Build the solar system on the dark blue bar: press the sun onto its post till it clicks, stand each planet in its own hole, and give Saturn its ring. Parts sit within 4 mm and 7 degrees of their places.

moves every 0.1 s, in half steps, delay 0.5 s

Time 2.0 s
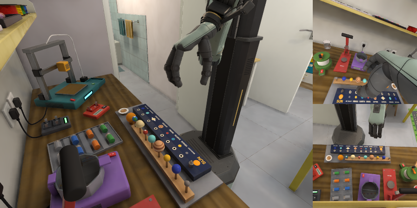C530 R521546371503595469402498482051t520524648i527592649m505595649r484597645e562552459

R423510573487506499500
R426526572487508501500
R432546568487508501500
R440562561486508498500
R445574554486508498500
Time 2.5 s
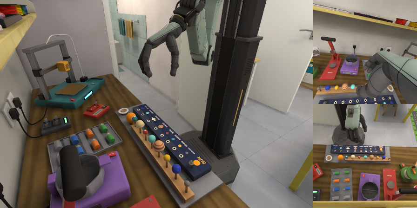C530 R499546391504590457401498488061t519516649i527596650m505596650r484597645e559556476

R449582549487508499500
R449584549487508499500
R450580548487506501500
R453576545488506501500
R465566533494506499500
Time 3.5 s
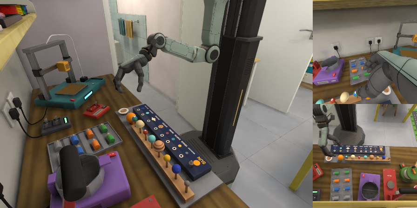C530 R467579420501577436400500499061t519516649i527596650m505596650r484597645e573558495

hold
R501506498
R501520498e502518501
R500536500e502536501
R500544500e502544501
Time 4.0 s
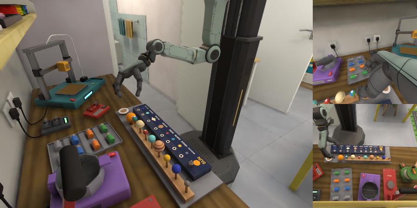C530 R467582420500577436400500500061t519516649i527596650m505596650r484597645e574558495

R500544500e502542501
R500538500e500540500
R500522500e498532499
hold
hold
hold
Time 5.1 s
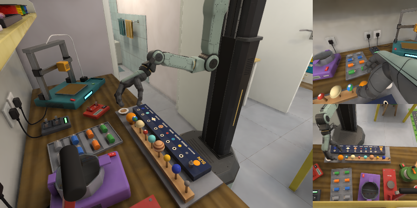C530 R467595420500577436400500500061t519516649i527596650m505596650r484597645e574571495

R499556497
R500548500
R500536500
R500524500
hold
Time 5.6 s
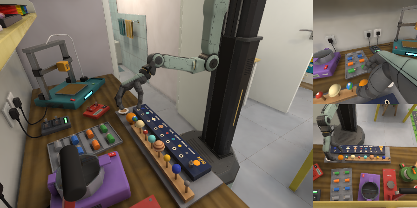C530 R467601419500577436400500500061t519516649i527596650m505596650r484597645e574571496

R500502500
hold
hold
Rt500502500i500498500m500498500r500498500
Rt500506500i500495500m500494500r500495500
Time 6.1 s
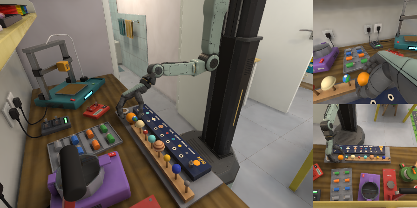C530 R467612419500577436400500500061t519516649i527596650m505596650r484597645e574571496

Rt500509500i500491500m500491500r500492500
Rt500511500i500490500m500490500r500490500
Rt500511500i500489500m500490500r500489500
Rt500509500i500493500m500494500r500495500
Rt500503499i500496499m500498499r500495500
Rt501515496i500491497m500496498r500496500
R500498500t502525493i500486496m500493497
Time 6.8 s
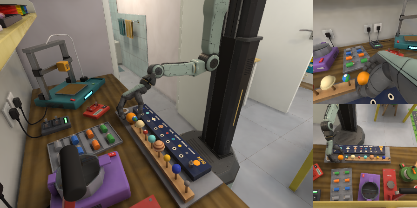C530 R467612419500577436400500500047t519523649i527589650m505589650r484591646e575571496

R500488500t502528492i500485496m500492497
R500474500i499484496
R500456500t503529492i499482495m500489497r500498500
R503442499
R504424495500502500500t503528492
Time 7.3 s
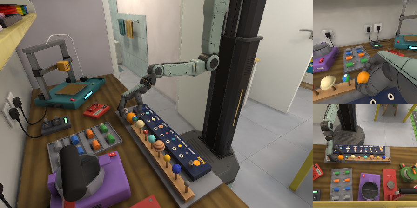C530 R467612419500577436400500500038t520527649i527583650m505585650r484580646e574571496

R511414485500504500500m501490497
R530426463500506500500t502527493i500483496
R550450443500506500500
R561474429500504500500t502526493i500484496m501491497
R566492422498502499500t502525493i499485496
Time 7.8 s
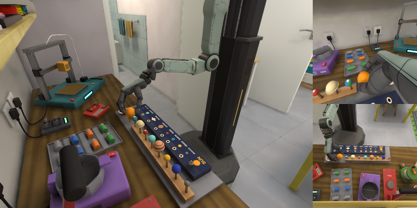C530 R467601419500577436400500501037t520528649i527583650m504585650r484578645e574571496

R567500420498502499500
R567502420498504499500t502524494m500491498
R567500420498504499500
R566500422500502500500
R566500422500502500500t502523494i500486496
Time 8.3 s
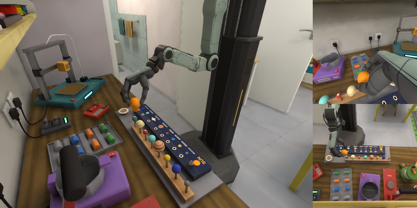C530 R479586405496577436400500506037t519528649i528583650m505585650r484577645e573571497

R567500420498504499500m500492497
R567500420499504497500
R567500420501502498500
R566500422500502500500
R566502422500502500500
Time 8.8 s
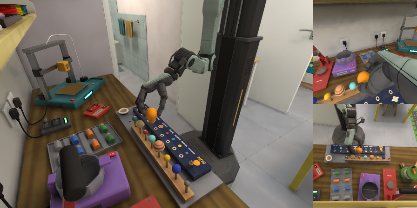C530 R497586383493577436401499510037t519527649i527583650m505585650r484577645e569571492

R565510424501504498500t502524494i499485497m501491498
R560520431
R541538453498502499500
R519548478498502499500
R504540495t502522494i499486496
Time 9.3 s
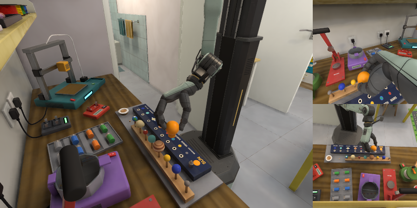C530 R516586361490577436401499514037t519527649i528583650m505585650r484577645e568569476

R502524501
Rt502521495i500487496m500492497
R500502500t502515497i500491498m500494498
Rt502516497
Rt501517496i499490498
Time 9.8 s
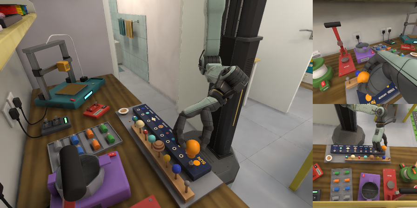C530 R527595348488576437402499517037t519528649i527583651m505585650r484577645e569567468

R499500502
R500502500501500498500
R500504500502500496500
R500508500
R498512499
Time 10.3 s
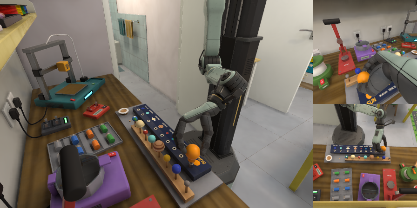C530 R527597348489576436401500517038t520527649i527583650m505584650r484577645e569567468

R500514500
R500514500
R500514500
R499514502
R499516502t501519496i500488497m500493498
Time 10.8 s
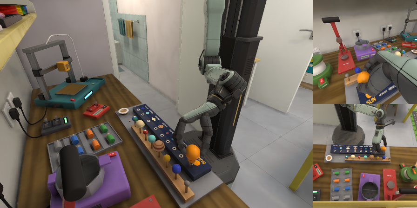C530 R527599348490577437401501517038t520527649i527583650m505584650r484577645e569567468

R499522502t501522495i500486497
R500528500t500525493i500485496m500492497
R500530500t500527493i499484496
R500528500t500527493m500492498
Rt500528492i499482495
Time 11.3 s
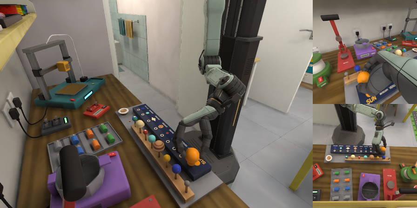C530 R527601348490576436401501517038t520527649i527583650m505584650r484577645e569567468

Rt500529492m500491498
hold
hold
R498516499
R498504499
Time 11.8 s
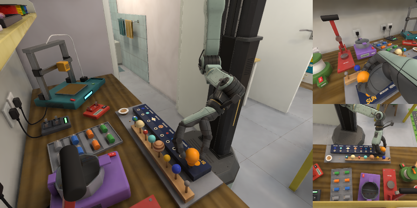C530 R527602348490576435401501517037t522527648i529583650m505583650r484577645e569567468

R498498499
R500496500t501527493i498483496m501492497
R500496500
Rt501526493i499484496
Rt502525493
Rt502524494i500485496
Rt501518496i500489497m501494498
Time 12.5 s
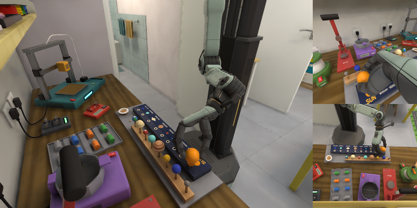C530 R527602348490577437401501517037t521527649i528583650m504584650r484577645e569567468

Rt500506499i500496499m500498499
R500500500t500499500i499500500m500501500
Ri499501500r500501500
Rm500501500r500502500
Rt500500499i500501500m500501500
Rt500498500i500503500m500503500r500504500
R499498502t500494500i500507500m500506500r500509500
R499492502t499492500i500510499m500508499r500515500
R500476500t499490500i500510500m501510499r500516500
R496462498500498500500t499492500i500509500m501509500r500513500
R492454494500488504500i500505500
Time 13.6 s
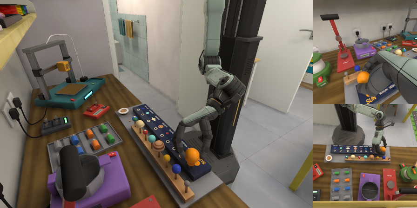C530 R527602348490577437401501517043t521524648i527586650m505587650r484580645e569567468

R484450491499478508500
R483452490498476510500
R484458491498478510500
R488470492499484508500
R493482497498490504500
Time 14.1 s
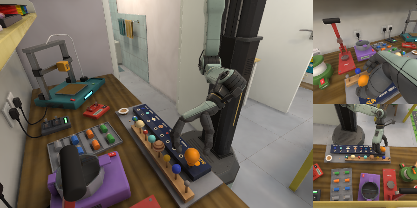C530 R526594348491577437401500513068t519513649i527600650m505600650r484600646e568567468

R496492498499494502500
hold
hold
hold
Rt500499500i500501500m500499499
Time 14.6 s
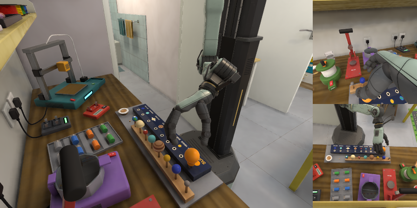C530 R523584345498576435400493496069t519512649i527600650m505600650r484601646e567568470

Rt500494501i498507501m500486495r500492498
Rt500485501i495516501m501464477r500468486
Rt501481500i494517500m502458456r501454463
Rt501482498i495516498m502470452r503459447
Rt500489498r502481452
Rm501496488
Rm500499493
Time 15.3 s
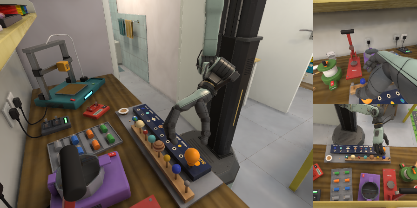C530 R523584345498576434400492495071t519508649i526605651m506591647r484595644e567568470

Rr500500497
hold
Rr500500499
hold
hold
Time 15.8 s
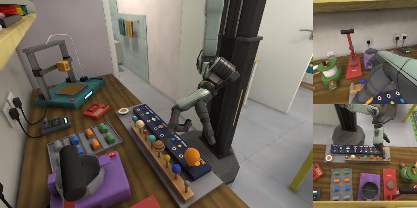C530 R523584345498576435400492495082t519487648i520624649m508552595r486548582e567568470

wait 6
R500492500500498500500t500505501i499494501
R500484500501494503500t500509501i499491501
R500472500500488504500t500511501i500489501
R499460502499482506500t500511500i500490500
R497446501498478510500t500511500i500490500
R497436501498476510500t500511500i500489500
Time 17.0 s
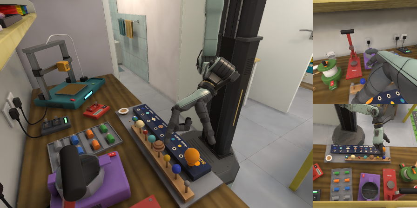C530 R523583345498576435400492494080t519488648i520623649m508552590r486548580e567568470

R494434499498474510500t500511500i500489500
R491436496500474511500t500511500i500489500
R484450493500474511500t500510500i500489500
R478466490498472510500t500510500i500489500
R474486488498472510500t500509500i500495500
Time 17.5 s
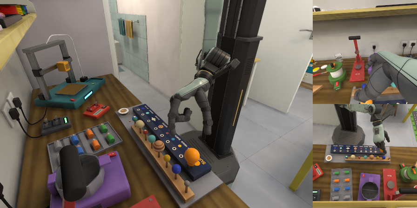C530 R523571345504575434404485477053t520506649i520605650m508552590r486548580e565568471

R473502488500474511500t500508500i500495500
R476522489500474511500t500503500
R480538491498474510500t500498500i499500500
R486554496498474510500t500504499i500495499m500500499r500500499
R492566499498476510500t500501500i500499500m500501500
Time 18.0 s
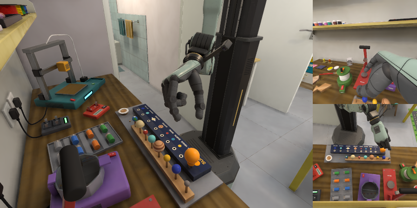C530 R518559343513575436415475453029t520522649i520589650m508552590r486548580e561567468

R496568498498476510500t500503500i500497500
R498566499498474510500t501507499i501493499m500500497r500500498
R498562499499474513500t500501500i500499500m500500501r500500501
R498562499499474513500t500498500m500500501r500500501
R498562499500472511500i499504501
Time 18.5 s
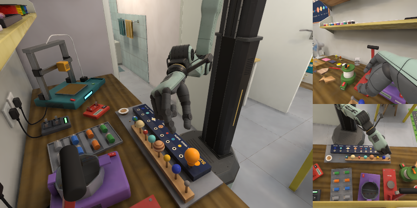C530 R514571341521577439432467434023t520527648i520585649m508552589r486548579e557567470

R498560499500474511500
R497558497499476508500
R498554495499480508500
R497548492500488504500
R496538489
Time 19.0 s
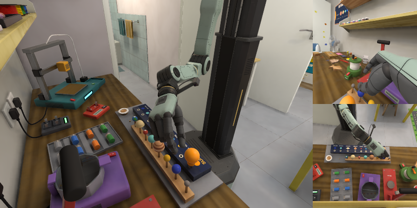C530 R514589341528579445455460420022t520527648i520585650m508552589r486548580e554566469

R496528489
R497518492
R500508496
hold
R500500500
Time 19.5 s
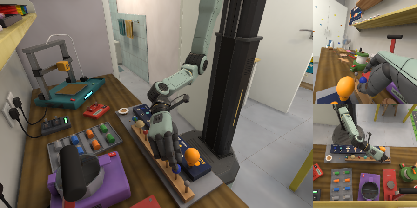C530 R513603339532580449469458415023t520527648i520586650m508552589r486548580e549564465

hold
Rt500502500i500497500
Rt500505500i501494500
Rt500509500i501491500
Rt500510500i501494500
Rt499503500i500494500
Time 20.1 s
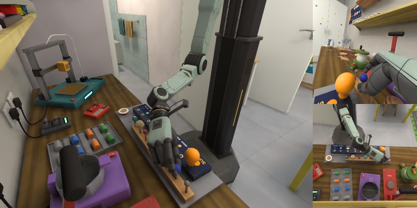C530 R513605338532580449469458415023t520527648i520586650m508552589r486548580e549563463

Rt500498500i500498499
Rt500501499i500494498m500500498r500500498
Rt501504499m500500496r500500496
R500498500i500497500
R500486500m500500496r500500496
R499472502m500500496
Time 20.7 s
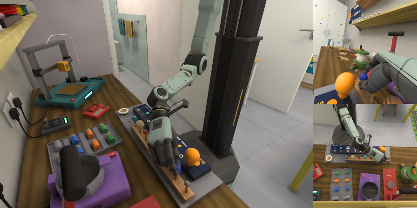C530 R513605338532580449469458415012t519534649i521578651m508552590r486548580e549563463

R499456508499502502500t500505499i500496499r500501497
R496442514
R490426526500506500500
R485418544501510498500
R477430564500510500500
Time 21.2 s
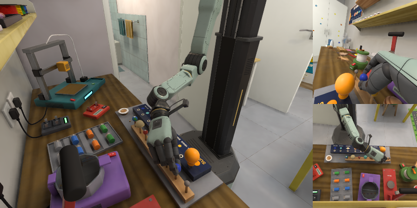C530 R513603338532580449469458415012t520534648i521576650m508553585r486549575e549564464

R470448581500510500500
R467474593500510500500
R464492598500508500500
R464500600501508498500
R462502599501510498500
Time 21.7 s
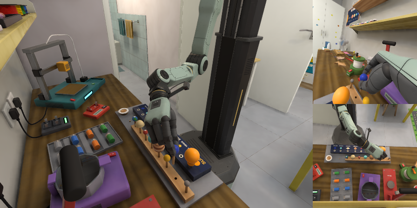C530 R510585346528580447464457417011t519534648i521576650m508553582r486550572e553566471

R464502600500510500500
R464502600500508500500
R464502600500508500500
R464504600502508501500
R462502599503508499500
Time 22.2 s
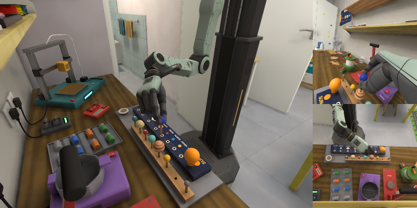C530 R500580372523580444456457421011t519534648i521576650m508553582r486550572e560570485

R462502599501510498500
R464502600500510500500
R464504600502508501500
R462508599502508501500
R463516597502510501500
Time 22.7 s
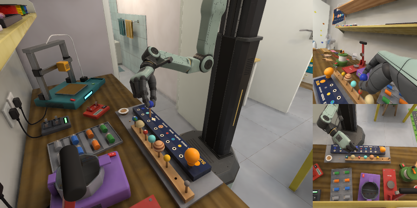C530 R490580399517580442449457425011t519534648i521576650m508553582r486550572e566571492

R468540586501510498500
R474562572501510498500
R482570549502508501500
R489564528502506501500
R494548513
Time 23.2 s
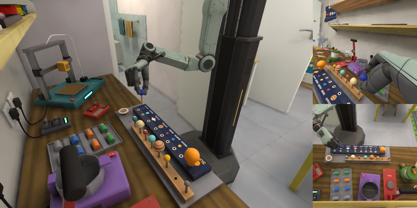C530 R479581426512580441443457430011t519534648i521576650m508553582r486550572e569571494

R498528504
hold
R500502500
hold
hold
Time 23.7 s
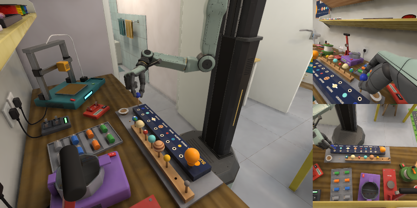C530 R474596440508580440437457435011t519534648i521576650m508553582r486550572e570571494

R498502499503500497500t502505499m500500499
R496504498504500495500
R498510499
R500514500501500498500
R500516500
R500518500
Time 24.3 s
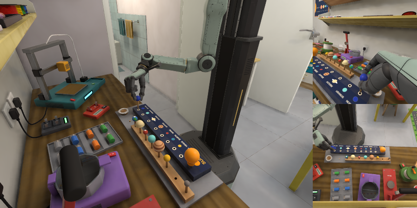C530 R474598441508580441437458435011t519534648i521576650m508553582r486550572e570571494

R500518500
R500514500
R500508500
hold
hold
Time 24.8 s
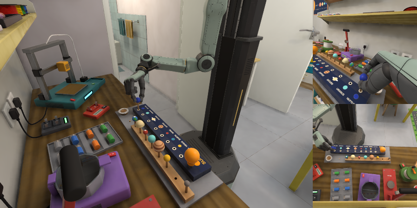C530 R473602441510581442436460434011t520534648i521576650m508553582r486550572e569571494

hold
Rt500503500i500498500
R500502500t501500500i500499500
Rt500499500i500501500
hold
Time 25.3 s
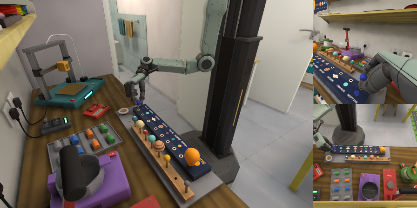C530 R473605440510581442436460434011t520534648i521576650m508553582r486550572e569571494

Rt500499500i500501500
Rt500499500i500502500
R500498500t500496500i499504500
R502492501i499505500m500500501r500500501
R507476503t499498500m500500503r500499504
R512466499500502500500m500501504r500499505
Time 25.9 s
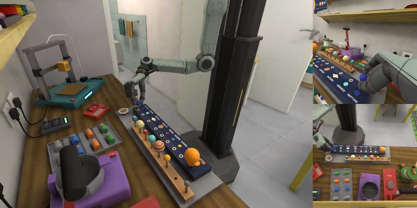C530 R473605440510581442436460434013t521533649i521577650m508553582r486550572e569571494

R509474465499506502500m500501504r500499505
R505490426499508502500m500500503
R503498407499510502500m500500503r500500502
R503502405497512503500
R503502407497512503500m500500502
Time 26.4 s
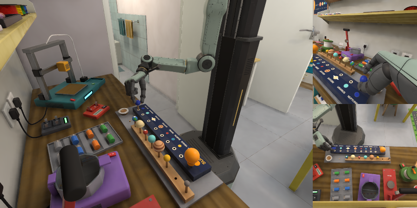C530 R475600441509581442436461434019t520529649i520583651m508553584r486549576e571571494

R502504413497512503500
R497516435497508503500
R491532461499504502500
R488532479
R491522491
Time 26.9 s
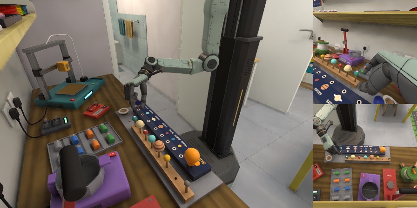C530 R475599417503581441430459441020t520529649i520583651m508553588r486548579e574571495

R495510498
hold
hold
hold
hold
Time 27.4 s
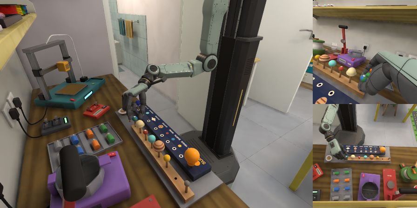C530 R473605407500580440429458444019t520529649i520583651m508553589r486548579e571571494

Rt500503500i501494500
Rt500507500i501493500
Rt500510500i501493500
Rt500504500i501493500
Rt500504500
Rt500502499i500495498
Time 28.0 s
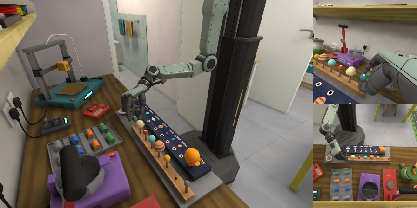C530 R473606407500580440429458444018t520530649i520582651m508553589r486548579e571571494

Rt500505499i500495498m500500497r500500497
R500502500m500500496r500500496
R500494500
R500480500t500504499m500500496r500500497
R500462500
